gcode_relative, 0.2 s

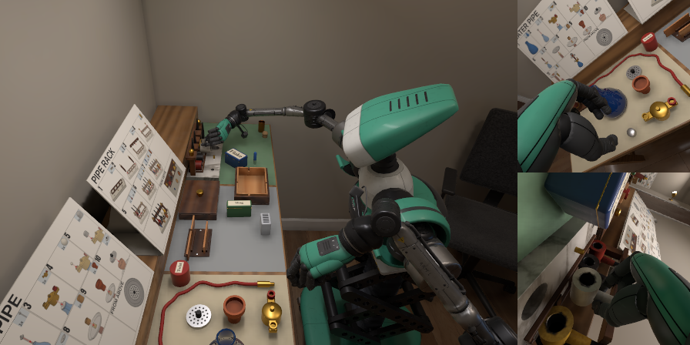R 678 -476 85, 93 11 -35, -11 99 1, 3, tips 16 35 124, 16 61 125, 7 45 63, -10 43 56, -22 42 51. L 374 360 262, 0 0 -100, -100 -1 0, 31, tips 15 -24 124, 23 -70 125, 6 -70 125, -10 -41 66, -21 -39 59. Base. Camera 533 805 867, -6 -80 -59, -100 4 5

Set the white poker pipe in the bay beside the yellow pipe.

T1 G91 G1 X10.8 Y-0.4 Z-0.3 A0.0 B0.0 C0.0 S0.0
